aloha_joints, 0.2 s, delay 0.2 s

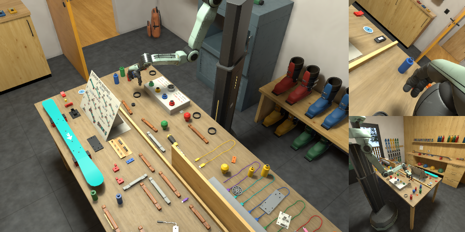R joints -63 15 91 -35 -93 68, 424 420 967, 0 0 -100, 98 -19 0, 76, tips 20 9 149, 30 104 150, 8 104 150, -13 48 80. Torso joints 812. Base. Camera -771 1651 2298, 40 -58 -71, -82 -57 0
[-1.091, 0.255, 1.584, -0.615, -1.618, 1.187, 0.66, 0.020, 0.009, 0.149, 0.030, 0.104, 0.150, 0.008, 0.104, 0.150, -0.013, 0.048, 0.080, 0.812, 0.000, 0.000, 0.000]

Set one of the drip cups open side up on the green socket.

[-1.094, 0.256, 1.419, -0.617, -1.486, 1.283, 0.66, 0.020, 0.008, 0.149, 0.030, 0.104, 0.150, 0.008, 0.104, 0.150, -0.014, 0.048, 0.080, 0.812, 0.000, 0.000, 0.000]
